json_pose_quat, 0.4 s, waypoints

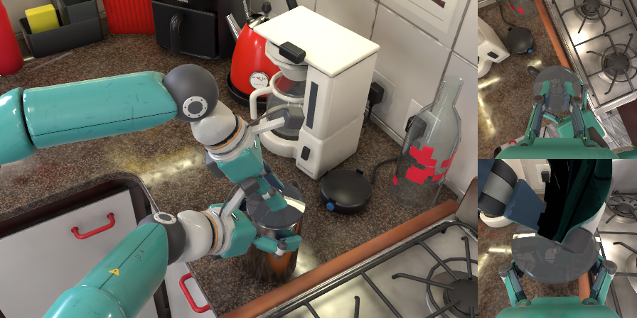R 689 115 111, 88 8 -47, 9 -100 0, 90. L 680 116 186, 46 -22 -86, -42 -91 0, 22. Camera 376 -310 783, 35 62 -71, 87 -49 0
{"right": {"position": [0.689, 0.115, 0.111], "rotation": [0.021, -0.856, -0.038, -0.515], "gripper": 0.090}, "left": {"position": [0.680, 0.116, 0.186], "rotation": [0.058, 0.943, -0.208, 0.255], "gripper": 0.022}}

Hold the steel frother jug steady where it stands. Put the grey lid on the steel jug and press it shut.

{"right": {"rotation": [0.021, -0.856, -0.038, -0.516], "gripper": 0.080}, "left": {"position": [0.679, 0.117, 0.165], "rotation": [0.058, 0.943, -0.208, 0.253], "gripper": 0.000}}
